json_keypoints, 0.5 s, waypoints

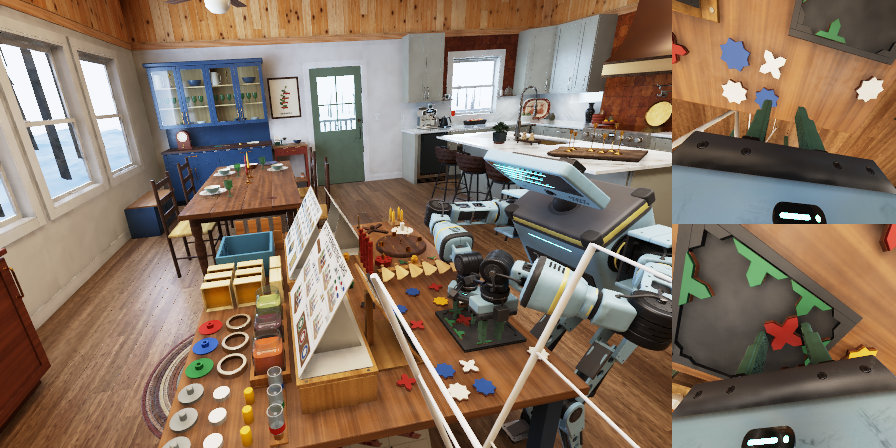R 474 -20 26, 0 -1 -100, 60 -80 1, 47. L 563 193 130, 1 1 -100, -99 13 0, 34. Base. Camera 1159 812 763, -27 -90 -35, -95 31 -6
{"right": {"points": [474.7, -18.6, 146.4, 453.8, 7.0, 26.2, 494.4, -46.7, 26.6]}, "left": {"points": [562.0, 191.5, 250.3, 535.9, 196.7, 130.3, 589.3, 189.4, 130.4]}, "base": [0.0, 0.0, 0.000]}

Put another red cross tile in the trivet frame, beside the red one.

{"right": {"points": [472.3, -35.1, 166.6, 453.4, -5.0, 46.4, 489.8, -67.5, 46.8]}, "left": {"points": [562.0, 191.5, 250.4, 535.9, 196.7, 130.3, 589.3, 189.4, 130.5]}}
